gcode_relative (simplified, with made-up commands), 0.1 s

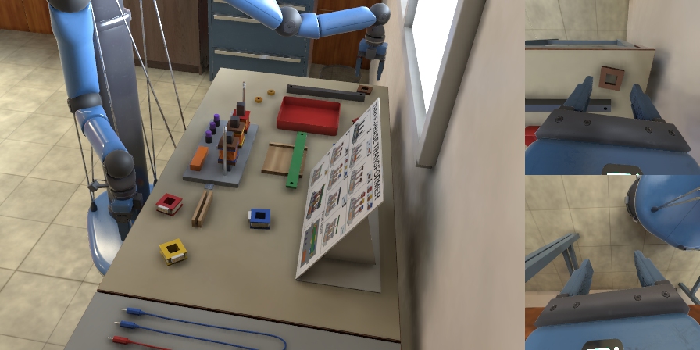R 316 -301 649, 0 0 -100, -63 78 0, 75. L 497 676 847, 0 0 -100, 94 33 0, 68. Base. Camera 1268 -906 1672, -49 63 -61, 77 64 4

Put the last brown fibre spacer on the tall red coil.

T2 G91 G1 X-0.3 Y-1.2 Z-5.4
